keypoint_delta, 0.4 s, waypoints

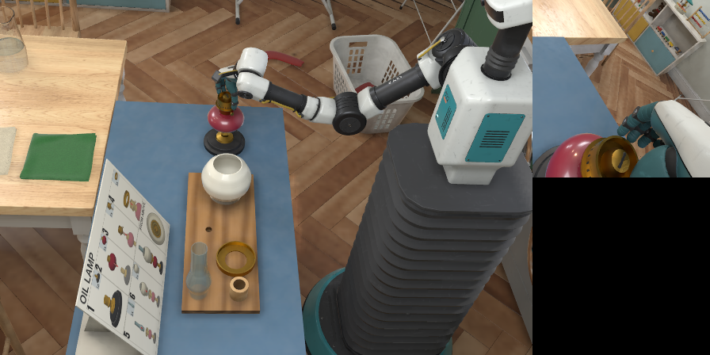R -11 1170 1416, 1 100 0, -52 0 86, 68, tips 15 5 124, 21 88 125, 4 88 125, -12 89 122, -28 91 108. Base. Camera 2121, 7 73 68, 100 -9 0

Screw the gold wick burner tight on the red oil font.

R500500501543499551454500445t500500500i500500500m500500500r500500500l500500500 B500500500
